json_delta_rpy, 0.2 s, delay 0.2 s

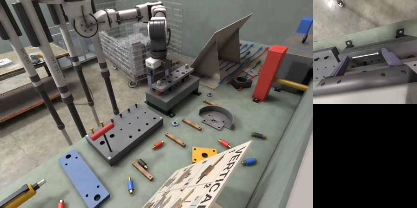R 641 -17 938, 0 0 -100, 23 97 0, 96. Base. Camera 966 -596 1343, -41 67 -62, 87 48 -5

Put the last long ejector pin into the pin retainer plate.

{"arm": {"grip": 0.63}}
